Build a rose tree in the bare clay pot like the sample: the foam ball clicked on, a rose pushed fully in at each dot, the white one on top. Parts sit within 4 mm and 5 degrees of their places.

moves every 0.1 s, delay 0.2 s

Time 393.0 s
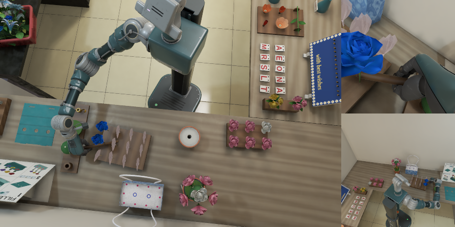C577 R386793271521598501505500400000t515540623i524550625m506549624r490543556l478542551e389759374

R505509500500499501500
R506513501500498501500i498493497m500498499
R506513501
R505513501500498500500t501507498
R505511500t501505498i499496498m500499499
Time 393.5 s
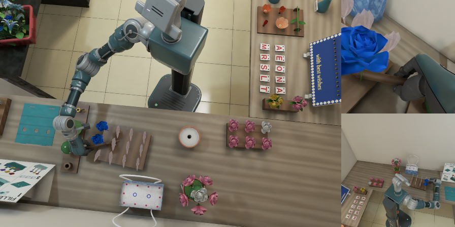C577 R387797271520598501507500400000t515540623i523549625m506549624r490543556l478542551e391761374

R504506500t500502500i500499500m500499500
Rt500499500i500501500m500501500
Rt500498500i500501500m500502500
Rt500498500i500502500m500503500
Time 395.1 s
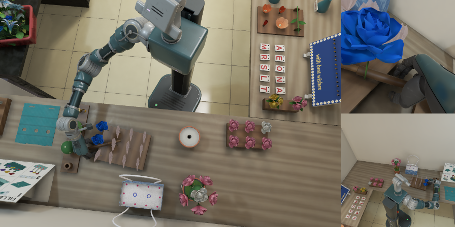C577 R388801271521598501508500400036t515521624i523572625m506572625r490540564l478539559e391762374

R500491500500499501500
R498483500500498501500
R497475499500497501500
R496472499500497501500
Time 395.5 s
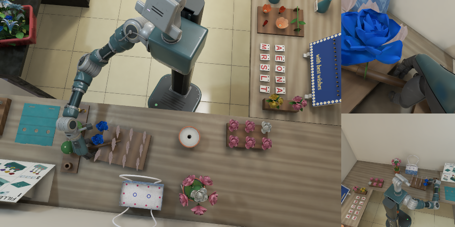C577 R388798271520598502509500400036t515521624i523572625m507572625r490540566l479539559e391761374

R497471499500497502500
R497472500500497502500
R498476500
R498483500500498500500
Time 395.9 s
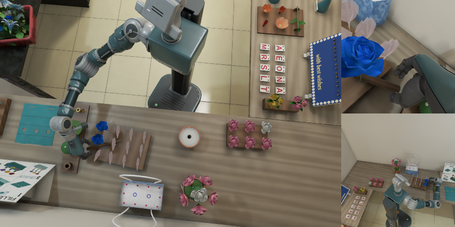C577 R386787271518598502514500401036t515521624i523572625m507572625r490540566l479539559e389756372

R500491500
hold
hold
R501499501
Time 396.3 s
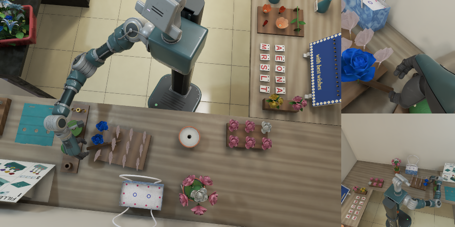C577 R385782270518598503516500401036t515521624i523572625m507572625r490540566l479539559e388754371

hold
hold
hold
hold
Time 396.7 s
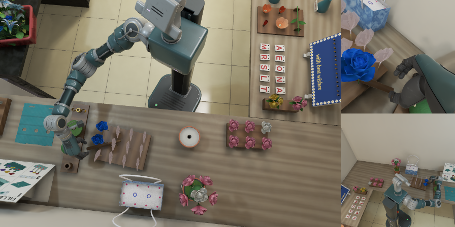C577 R385782271518598503516500401036t515521624i523572625m507572625r490540566l479539559e388754371

hold
Rt500499501i500502501m500499500
Rt500491502i499511502m499489494
Rt500479501i496521501m498476477
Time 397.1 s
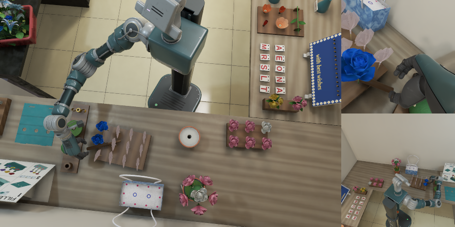C577 R385782271518598503516500401037t515521624i523573625m507572625r490540566l479539559e388754371

Rt500473499i495528498m499473459
Rt500476497i494522497m502484462
Ri495512497m501495478
Rm500499492
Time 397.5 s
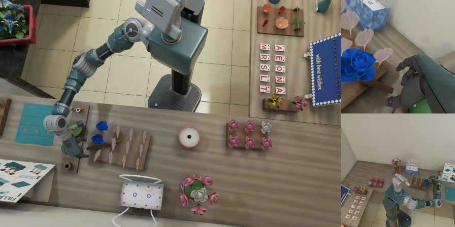C577 R385782271518598503516500401060t514497625i519599626m506544591r490540566l479539559e388754371

Rm500500495
Rt501499500m500501496
Rt501500500i500499500
Rt500506502i500494502
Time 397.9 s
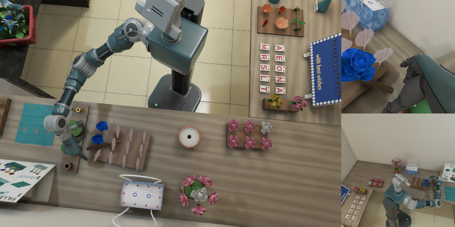C577 R385782271518598503516500401072t515488623i515606624m506543575r490540566l479539559e388754371

Rt500512502i500489502
Rt500513501i500485499
Rt500510500i500488496
Rt500506500i500491490
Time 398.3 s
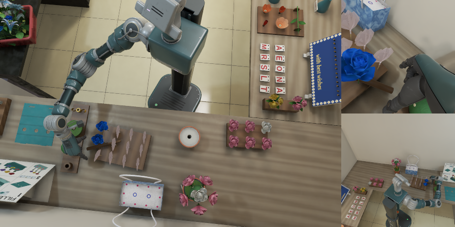C577 R385782271518598503516500401056t515497625i515593626m506544574r490540566l479539559e388754371

Ri501490484
Rt500500497i501489487
Rt500505493i501490493
Rt500510485i501492498
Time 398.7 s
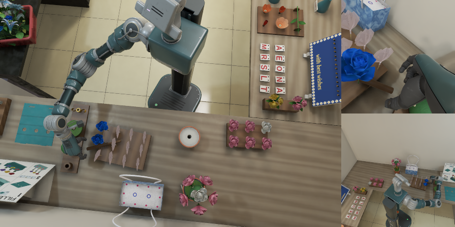C577 R385782271518598503516500401043t515504625i516579612m506544574r490540566l479539559e388754371

Rt500511484i500496500
Rt501510488i501497500
Rt501510495i500499500
Rt500500501i500498499
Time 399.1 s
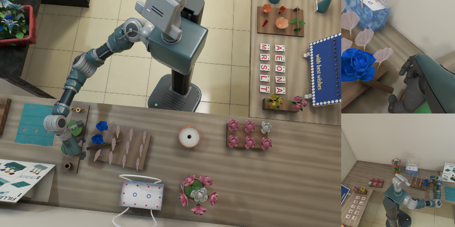C577 R385782271518598503516500401026t516517608i517571608m506544574r490540566l479539559e388754371

Rt500500499i501496499m500500498r500500498l500500499
Rt501502499i500499500m500500501r499500500l500499500
Rt501504499i500501501m500500501r500500501
Rr500500501
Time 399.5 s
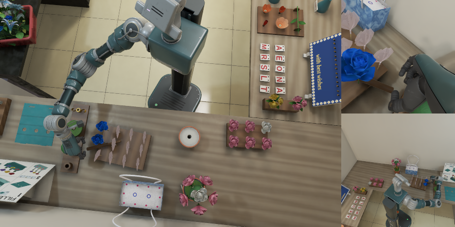C577 R385782271518598503516500401021t516519607i518568607m506544573r490540565l478539559e388754371

Rt500502500i500501500l501500500
hold
hold
hold
R503506500502499503500
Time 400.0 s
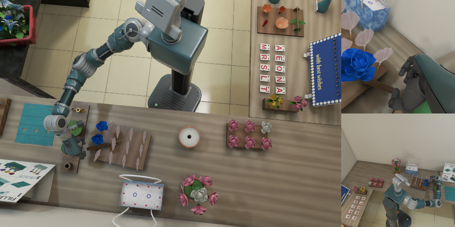C577 R385782271518598503516500401017t517524606i517569608m506544575r490540566l479539559e388754371

R505513499505498505500
R507520499507497507500
R507521499507497507500
R506521499505498506500
R505518500504499504500
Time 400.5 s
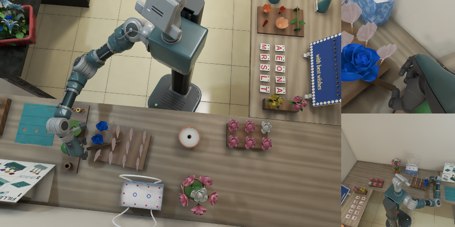C577 R387789270510599511519509402017t517524606i517569608m506544575r490540566l479539559e389755368

R504517501
R504515501501499501500
R503514501
R503514501
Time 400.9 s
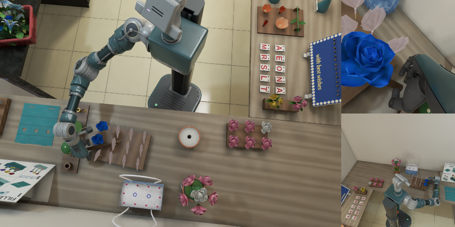C577 R387796270506599515519514403017t517524606i517569608m506544575r490540566l479539559e391756366

R503514501
R503512501
R502506501
R502502501
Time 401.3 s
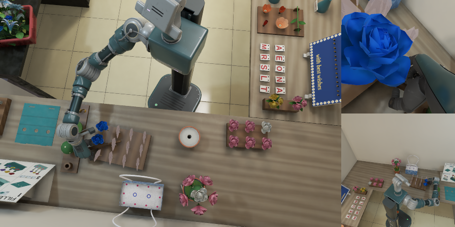C577 R388802271506599515520514403017t517524606i517569608m506544575r490540566l479539559e392759367

hold
Rt500503500i500497500
Rt500505500i500495500
hold
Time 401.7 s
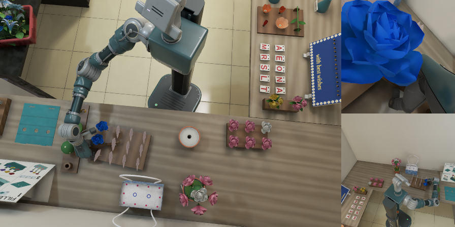C577 R388803271506599515520514403016t517525607i517568608m506544574r490540566l479539559e392759367

Rt500498500i501495500
Ri501495500
Rt500497500i501495500
Ri500495500
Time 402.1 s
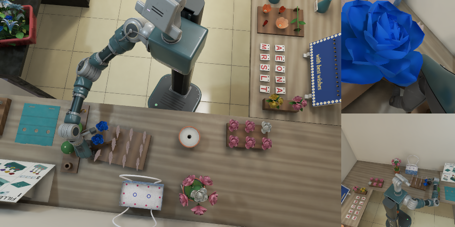C577 R388803271506599515520514403013t517526607i518563608m506544574r490540566l479539559e392759367

Ri500495500
Ri500495500
Ri501495500
Ri501495500
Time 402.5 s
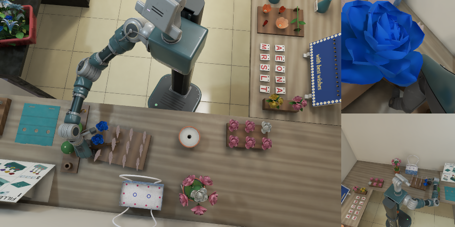C577 R388803271506599515520514403011t517525607i518557608m506544574r490540566l479539559e392759367

Rt500502499i500499499
Rt500505499i500497498m500500497r500500498l500501498
Rr500500497l500500497
Rt501504499i501496498m500500497r500500497
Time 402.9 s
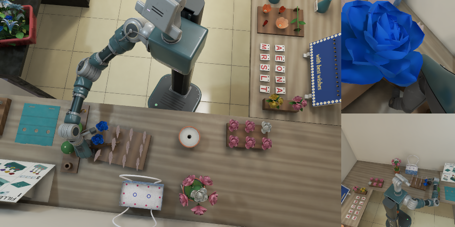C577 R388803271506599515520514403008t517526606i519554608m506544574r490540566l479539559e392759367

Rt500503499m500500497r500500497l501500497
Rm500500497r500500497
Rm500500497r500500497l501501498
Rm500500497r500500497l500501498
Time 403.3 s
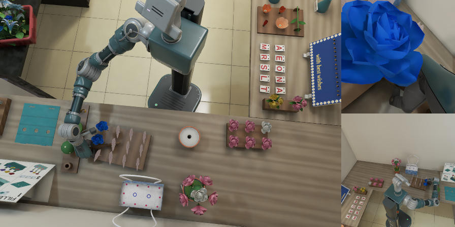C577 R388803271506599515520514403006t517528607i519554608m506544570r490540562l479539555e392759367

hold
Rm500500497r500501498l500501498
hold
hold
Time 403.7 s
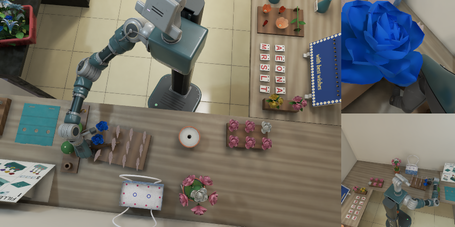C577 R388803271506599515520514403006t517529607i519554608m506544566r490540558l479541553e392759367

R498497499500500502500r499501499
R494494498499500503500
R492491498499500504500
R493491499498500504500
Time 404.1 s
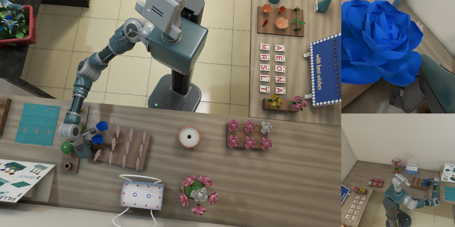C577 R387802270503599515519514403006t517529607i519554608m506544565r490541558l479541552e392758367

R494490499497500504500e495493502
R494489499497500504500
R493488499496500505500
R494488499496500505500
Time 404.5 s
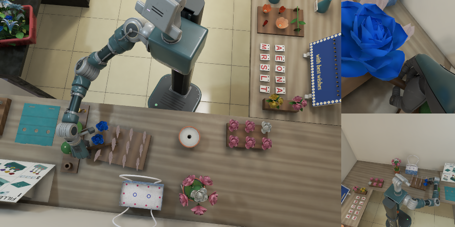C577 R383798269498599511519511402006t517529607i519554608m506544565r490541558l479541552e390756368

R494489499496500505500t500503498i501494497m500501500r500501500
R495490499497500504500i500495498
R498494500
hold
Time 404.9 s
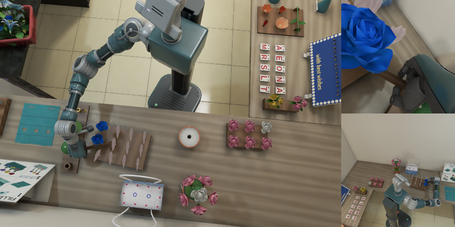C577 R380794269492599507518508402004t517530606i519552608m506545564r490542558l479541552e389755369

hold
R498493499498499502500
R494487499497499503500i501497499
R492483499496499504500t499500500m500499502r500500501l500500501
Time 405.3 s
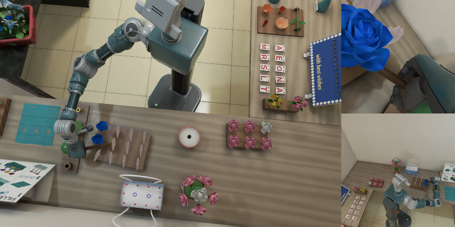C577 R379792268490599505519506402003t518530606i519552608m506545564r490542558l479541552e388754370

R492484499496499504500
R491484498496499504500i500498498m500499503r500500502l500500502
R490485498497499504500
R488485498498499503500r500499501l501499501
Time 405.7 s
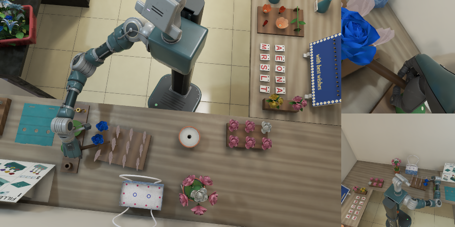C577 R376787268485599500519503402003t517530606i519552608m506544565r490542559l478541553e387752371

R485486498498500503500m500500502r500499501l501499501
R481486497
R480487497499500502500m500500502
R479487497m500500502
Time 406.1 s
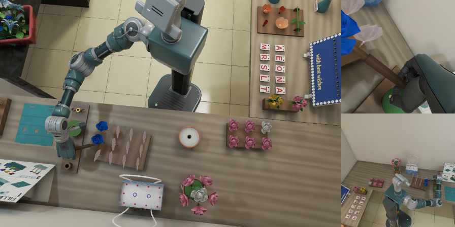C577 R368781266481598497520501402004t517530606i519552608m506544566r490541561l479540555e386750370

R479488497500500502500
R479488497500500502500m500500502
R479488497
R480486497499500501500
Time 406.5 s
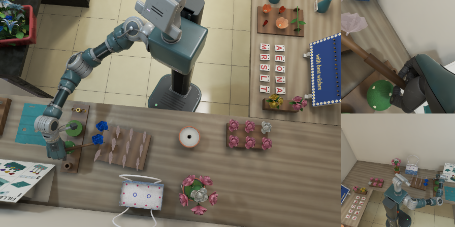C577 R359776265479598497520501402004t517530606i519552608m506544567r490541561l479540555e385746366

R480485497
R483480497500500499500
R485476497501500497500
R490472498501500495500
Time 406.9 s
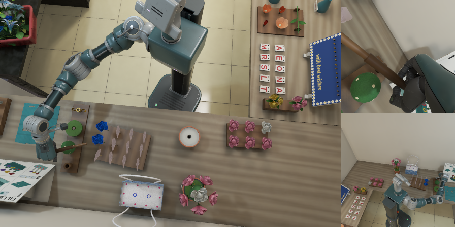C577 R351771264479598496520501402004t517530606i519553608m507544567r490541561l479540555e385741362

R493471500501500493500
R497473500501500493500
R498479500501500495500
R500488500
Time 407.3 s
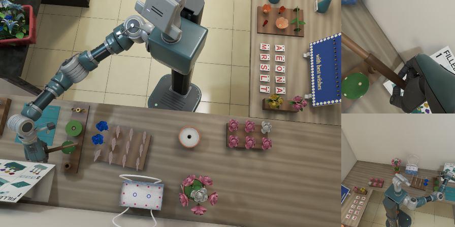C577 R348760263488599498520500402004t517530606i519553608m507544567r490541561l479540555e386732355

hold
hold
hold
hold
R502500501
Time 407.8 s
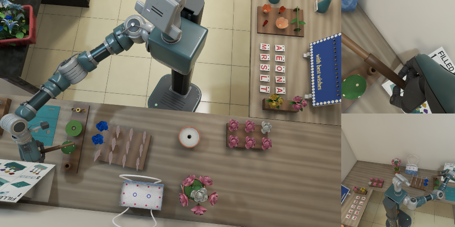C577 R347758263490599498520500402004t517530606i519553608m507544567r490541561l479540555e386730354

hold
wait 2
R512497504500501499500
R523494508500503499500
R534491511500504500500
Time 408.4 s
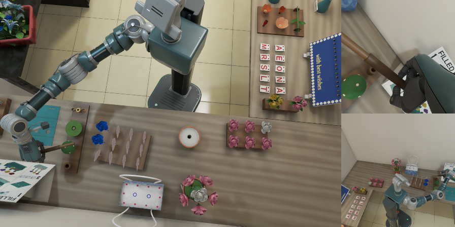C577 R347758263490599498520500402004t517530606i519553608m507544567r490541561l479540555e386731355

R540489512500505500500
R546490511500504499500e494510521
R548493510500504499500
R550495507500504499500
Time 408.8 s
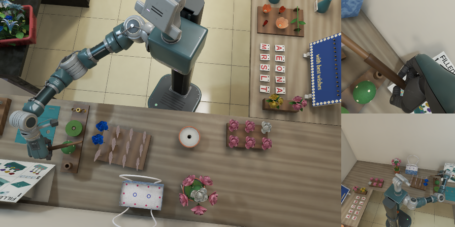C577 R363754268490600499514500401004t517530606i519553608m507544567r490541561l479540555e383737364

R551498504500504500500
R553499500500504500500
R554502498501503500500
R554503497501503500500
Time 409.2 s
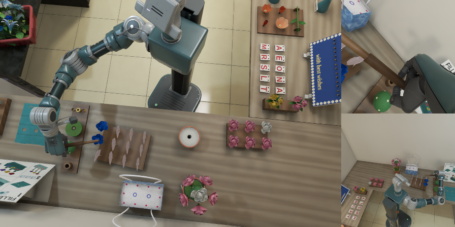C577 R383753269490599499508500400004t517530606i519553608m507544567r490541561l479540555e383741367

R553504497500503501500
R553503496500503501500
R553504496500503500500
R553503496500503500500
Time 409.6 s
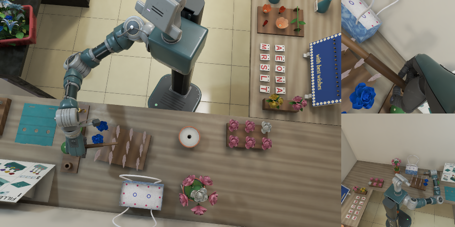C577 R401754268489599499504500400004t517530606i519553608m507544567r490541561l479540555e386744362

R553504497
R553503497500502501500
R553504497500503501500
R554504496500503501500
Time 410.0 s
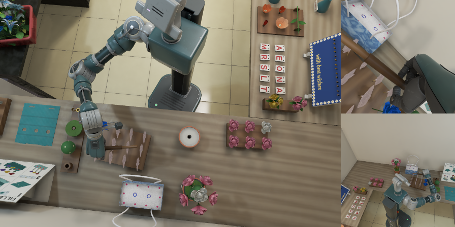C577 R425756266489599500500500400004t517530606i519553608m507544567r490541561l479540555e392747353

R553504496500503501500
R553503496500503501500
R553503497500503501500e527500472
R554504497500503501500e528497472
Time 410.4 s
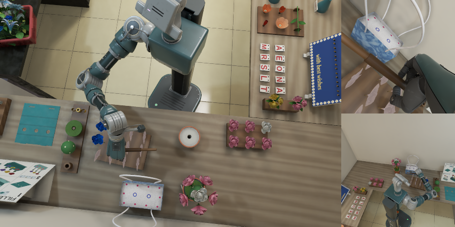C577 R446758264488599501495500400004t517530606i519553608m507544567r490541561l479540555e402749342

R552505497500503501500e523487473
R549510495499504502500e518477474
R543518494499506502500e517474476
R532528492498508503500e519488482
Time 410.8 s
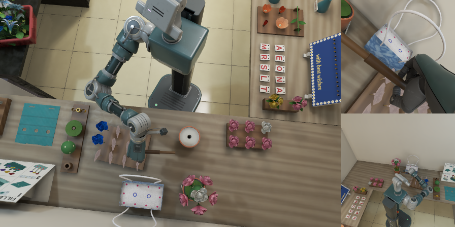C577 R464760263486599501492500400004t517530606i519553608m507544567r490541561l479540555e412744330

R522534491497509504500e521504488
R514538491497509505500
R509539492497509505500
R504537493497507503500
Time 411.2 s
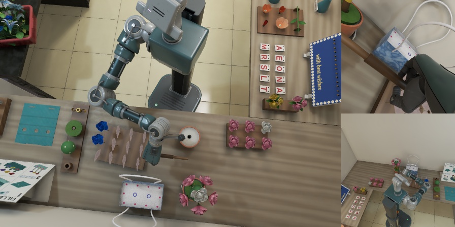C577 R476772259481598500481496402004t517530606i519553608m507544567r490541561l479540555e420743325

R502534494498504502500
R500532495499502501500
R499531496
R498526497e501508504
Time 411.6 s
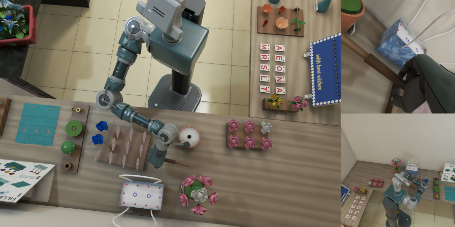C577 R477786256477597499472493404004t517530606i519553608m507544567r490541561l479540555e425750325

R498519498
R499510499
hold
hold
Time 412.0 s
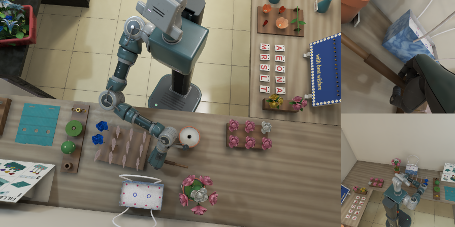C577 R476796254477597499472493404004t517530606i519553608m507544567r490541561l479540555e425752326

hold
R501507501
R502516501
R502521501
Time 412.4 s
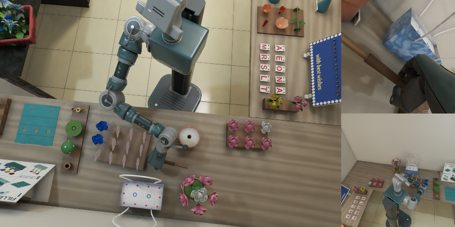C577 R476798255477597499472492404004t517530606i519553608m507544567r490541561l479540555e425753327

R502519500
R501515501
R501511501
R501507501
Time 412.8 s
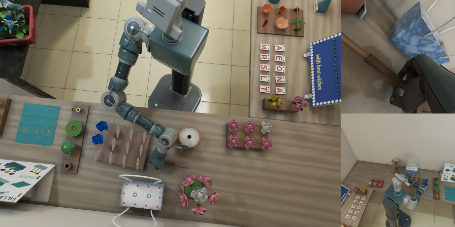C577 R476805254477597499472493404004t517530606i519553608m507544567r490541561l479540555e427756328

R501506500
R501504501
hold
hold
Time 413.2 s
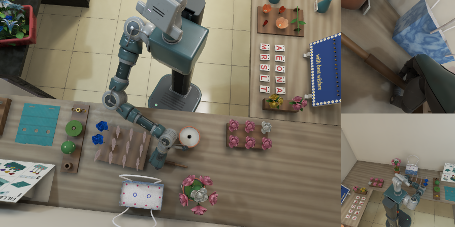C577 R476807254477597499472492404004t517530606i519552608m507544567r490541561l479540555e427757329

R500501501i500499500m500500501
R500499501500500501500t500500501i500500501m500500501
Rt500499500i500501500m500500501
R502499501t500498500i500502500m500500501
R505495500t500497500i500503499m500501500
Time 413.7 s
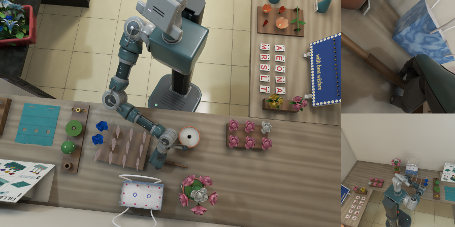C577 R476807254476597499472492404004t517529607i519553609m507544567r490541561l479540555e427757328

R510491498t500497500i500503499m500500499e506494494
R517491496t499492500i498512499m500500502r500500502l500500502e512494491
R523495495t499491501i498515500m500499505l500499502e518496490
R526498495t499494500m500500505r500500502l500499503
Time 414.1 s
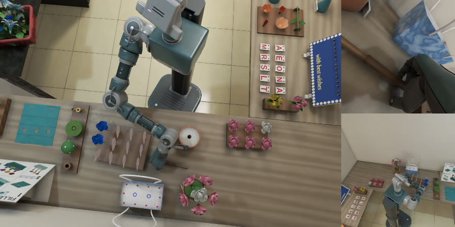C577 R479805254476597499472492404010t517526607i519557608m507544567r490541561l479540555e430756326

R527498494t500499499m500500504r500500502
R528499494t501502499r500500502
R528499494t501504500r500500502l500500502
R527499494t501504500
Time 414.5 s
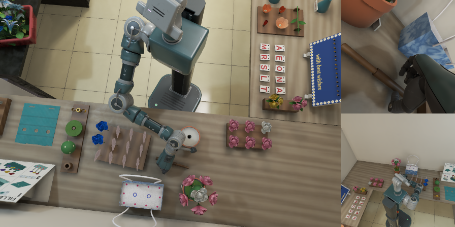C577 R489804251476597499472492404023t516519607i517571608m507544573r490541564l478539558e439756323

R526499495t500503500r500499501
R522499496r500499501
R516499497
R508499499
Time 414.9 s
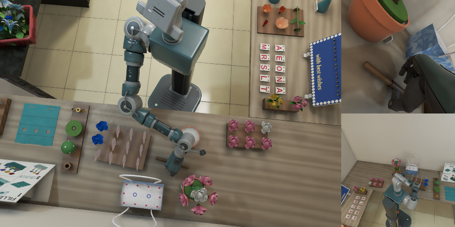C577 R500804249476597499472492404019t517523607i517571608m507544574r490540566l478539560e450755320

R503499500
hold
hold
hold
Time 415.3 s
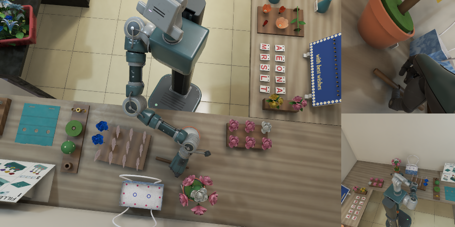C577 R503804248476597499472492404019t517523606i517571608m507544574r490540566l478539560e452755320

hold
hold
R499500501
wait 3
R501502501501499502500t500502500i500497500
R502504501502498504500t500501499i500498499
